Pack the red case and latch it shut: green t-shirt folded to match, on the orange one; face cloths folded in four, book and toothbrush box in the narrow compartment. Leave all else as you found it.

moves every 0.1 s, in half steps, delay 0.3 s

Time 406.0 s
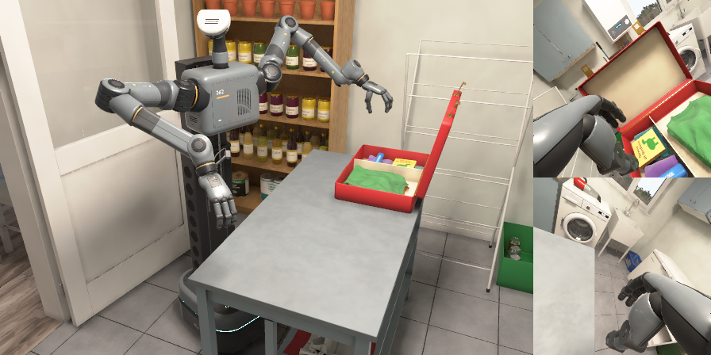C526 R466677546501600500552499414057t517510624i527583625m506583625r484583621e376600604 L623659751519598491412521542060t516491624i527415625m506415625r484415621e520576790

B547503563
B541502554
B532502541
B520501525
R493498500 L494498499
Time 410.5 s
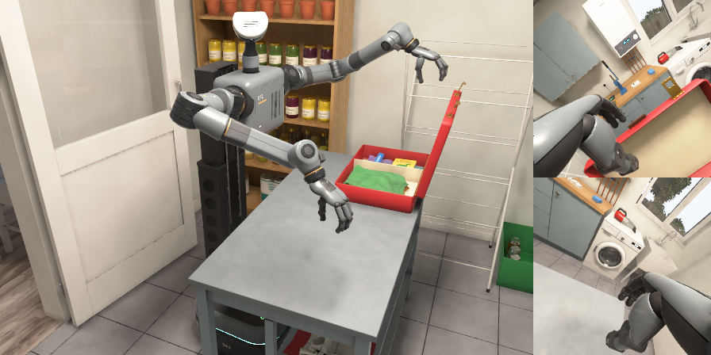C526 R545678540500600500576500435057t517510624i527583625m506583625r484583621e440600567 L661614704522597490412524542060t516491624i527415625m506415625r484415621e575622773

L558506460502500503500t500497500i500503500m500503500
L554508462502500503500t500494500i500504500r500504500
L545508471502500503500t500500499i500501500m500502500r500502500
L536508479t500495499i500504499m500502499r500502500
L530510483501500502500t501486498i499509499m500506499
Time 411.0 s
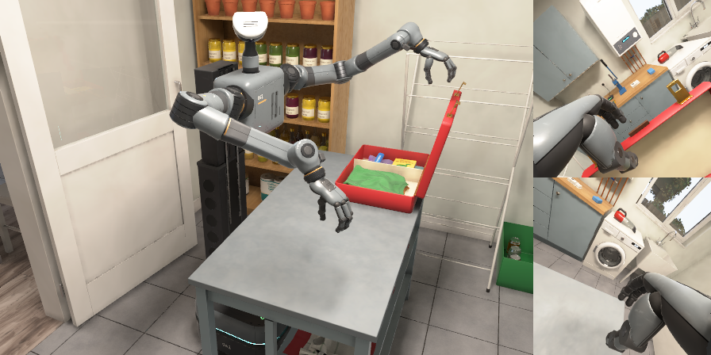C526 R545677540501600500576500435057t517510624i527583625m506583625r484583621e440600567 L669614699519598491412521542053t517487624i527418625m506417625r484417621e581621763

L526512485t500501500i500501500m500501500
L522514486501500502500i500497500
L518520488
L513522491501500502500i500498500
L508520497t500502500
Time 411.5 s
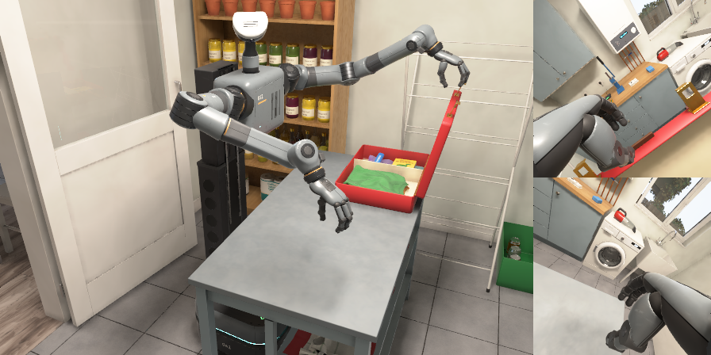C526 R545677540501600500576500435057t517510624i527583625m506583625r484583621e440600567 L679617693516598492411518542038t517478623i526425624m506422624r484420621e586620751

L503512501
hold
L500500500
hold
L502500499501500502500t500497500i500503500m500503500r500503500
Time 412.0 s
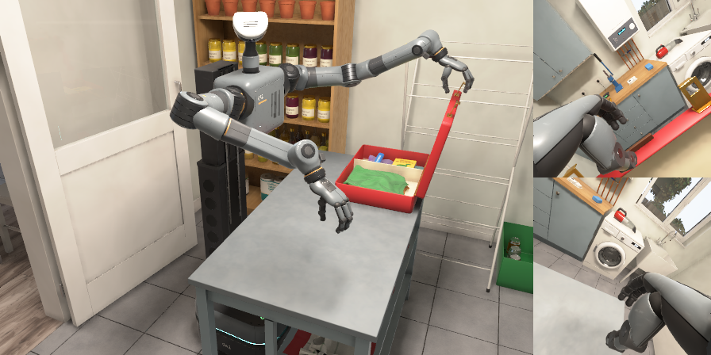C526 R545678540501600500576500435057t517510624i527583625m506583625r484583621e440600567 L682622691514599493411516543050t517486623i527420625m506420624r484420621e587621748

L507508493504500507500t500495500i500502500m500501500
L514516489507500510500t501488499i500506500m500503500r500506500
L517520486506500513500t500496500i500504500m500504500
L516520487506498513500t500496500m500503500r500505500
L512518492508498512500t500488498i499508499m500506499r500504500
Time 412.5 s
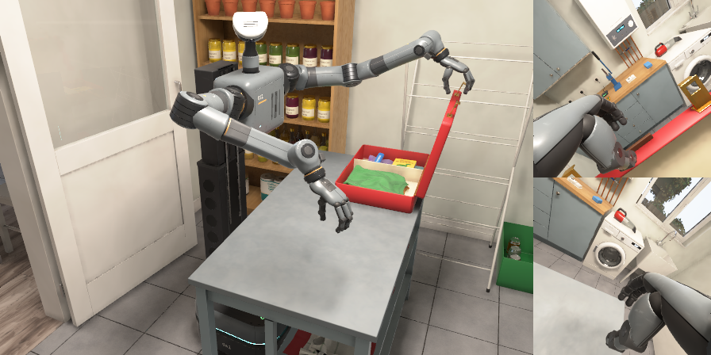C526 R545677540501600500576500435057t517510624i527583625m506583625r484583621e440600567 L683623691511599494411513543045t517483623i526422625m506422624r485422621e587620746

L505516497508500512500t499499500i500504500m500504500
L502518499507500510500t500495499i500504499
L500518500507500510500t500505501i500499500
L498518501505500511500t500504501
L497516499504500509500
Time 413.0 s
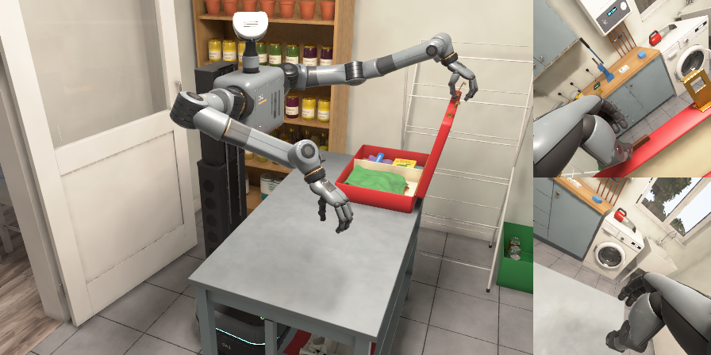C526 R545678540501600500576500435057t517510624i527583625m506583625r484583621e440600567 L686629688499600500410499543027t517473623i526430624m506428624r485429621e589615734

L498510501
hold
hold
hold
hold
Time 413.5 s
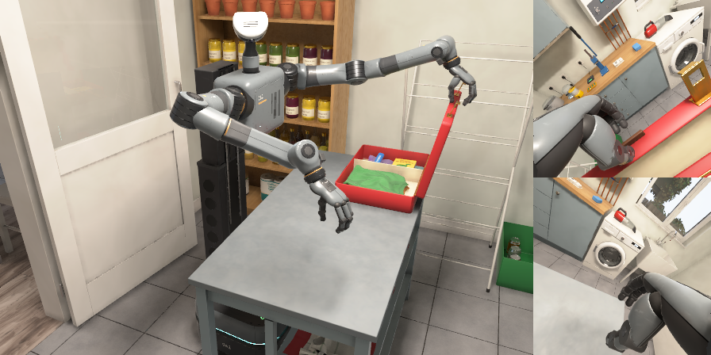C526 R545678540500600500576500435057t517510624i527583625m506583625r484583621e440600567 L685633689492600504410491543032t517477624i526429624m506429624r485429621e590613729

L500502500
L498504501
L498506501
hold
L500504500
L500500500
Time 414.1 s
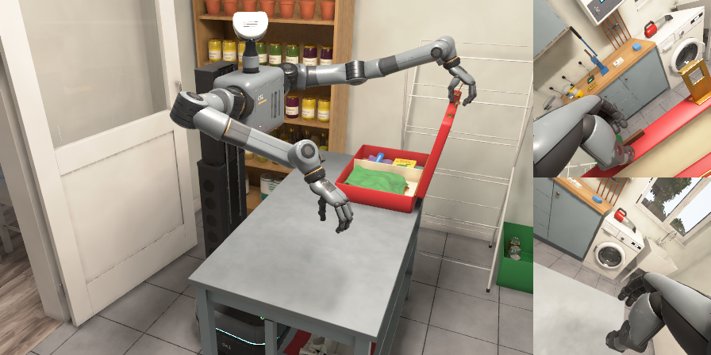C526 R545678540501600500576500435057t517510624i527583625m506583625r484583621e440600567 L685633689492600504410491542032t517477624i526429624m506429624r485429621e590614729

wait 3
L500500500
hold
L500500500501500502500t500498500i500502501m500502500r500502500
L499500498502500503500t500494499i500501500m500501500
L499500498502500503500t501486497i500505499m500503499r500504500
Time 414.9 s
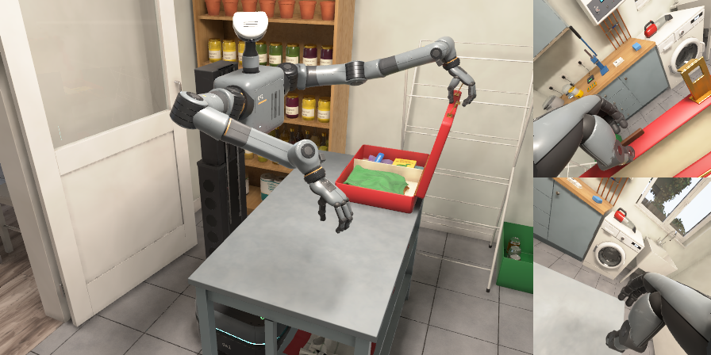C526 R545677540501600500576500435057t517510624i527583625m506583625r484583621e440600567 L685634689492600504410491542032t517478624i526429624m506429624r485429621e590614730

L498500501502500503500t502477494i499511497m500506498
L499500503502500503500t500501501i500502501m500503501r500504500
L498500501t499508502i500501501m500503501
L498500501501500502500i500500502m500503501r500504500
L497502502t500500501i500501500m500501500
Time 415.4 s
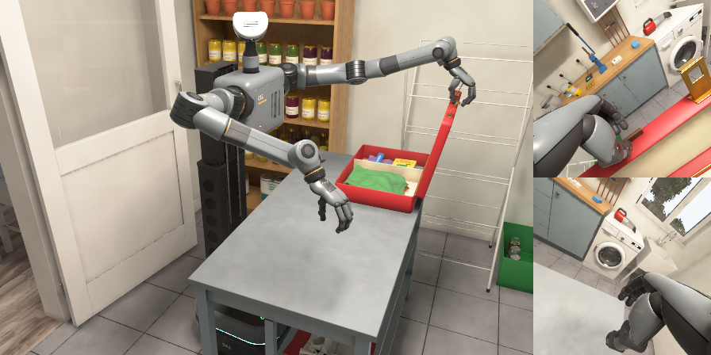C526 R545678540501600500576500435057t517510624i527583625m506583625r484583621e440600567 L685634689489599505410488542017t517467622i525435623m506432623r486433621e590612727

L492500503501500502500t501488497i500505498m500502499
L485498507t502476493i499511496m500505498
L479496511t503475491i499513496m500507498
L470494517t502484494i499509497m500505498r500504500
L464494518t501493498m500502500r500505500
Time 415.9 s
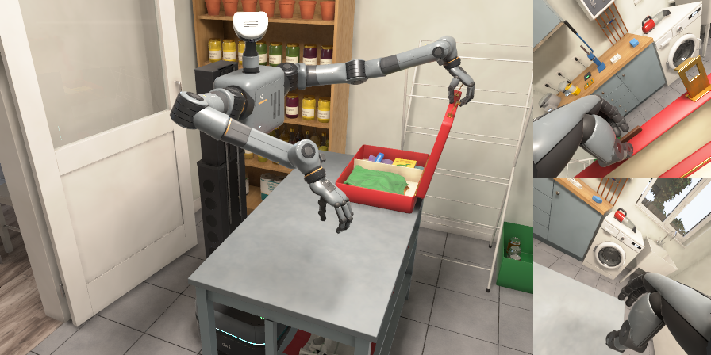C526 R545678540500600500576500435057t517510624i527583625m506583625r484583621e440600567 L684634689488599506410486542016t517470623i525438624m506436624r486437621e590612727

L459496522t500500501i500504499m500501500
L458498523t500502501i500502500m500499501r500502499
L456500524t500503501i500500501
L456502524i500501501m500500501
L456504524t500502500i500500501r500499501
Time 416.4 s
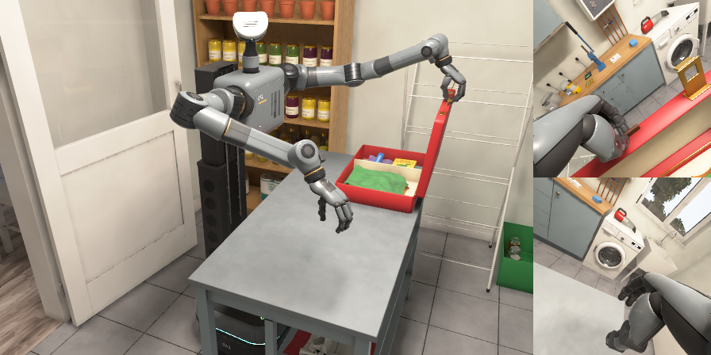C526 R545677540501600500576500435057t517510624i527583625m506583625r484583621e440600567 L676632693488599506410487542002t517459621i525441623m506440623r486441622e589619740

L456508524t500501500r500499500
L458510523t500501500i500498500
L464512521500502504500m500499500r500501500
L469514518t500500501r500499500
L473514517499500503500
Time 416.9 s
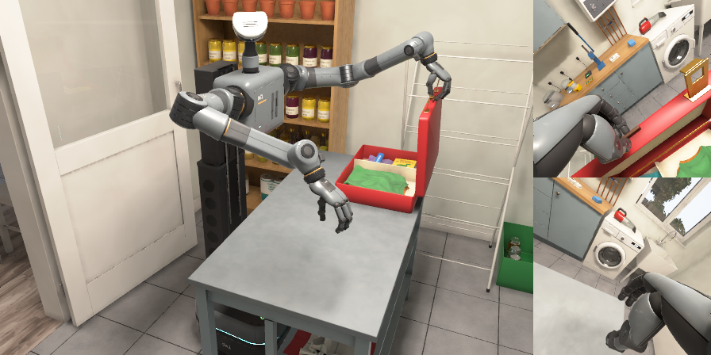C526 R545677540501600500576500435057t517510624i527583625m506583625r484583621e440600567 L664631699489599506410487542006t517465622i524443624m506440624r486441621e585623754

L475514516r500501500e482500535
L478514514r500499500
L482514512500500500500t500499500
L488514508r500501500
L496514505t500499499r500499500
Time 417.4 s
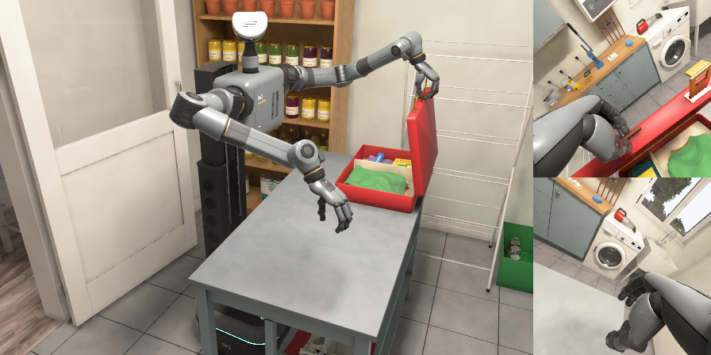C526 R545677540501600500576500435057t517510624i527583625m506583625r484583621e440600567 L654632703489599505410487543008t517466624i524443623m506441623r486440621e580625764

hold
Lr500499500
Lt500499500
L507510500i500496502
L509510499t500501500i500495502m500497501r500499500
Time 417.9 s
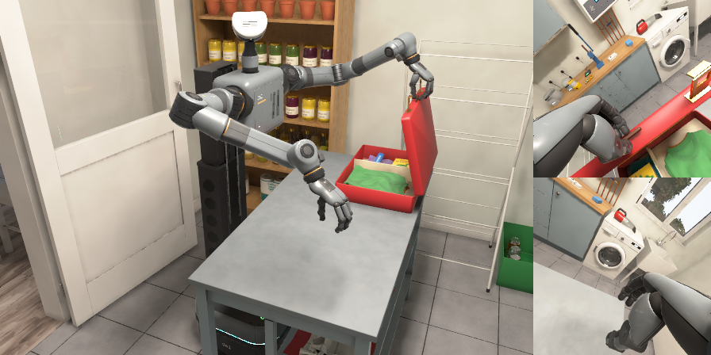C526 R545677540501600500576500435057t517510624i527583625m506583625r484583621e440600567 L650632705490599505410488543008t517467623i524444623m506441623r486439621e578625768

L509512499t500503500i501492502m500494502r500496500
L509512499t500505500i501490502m500493502r499494500
Li501489502m500492502
Li501488502m500492502
Li501488502m500493502
Li501488502m500493502
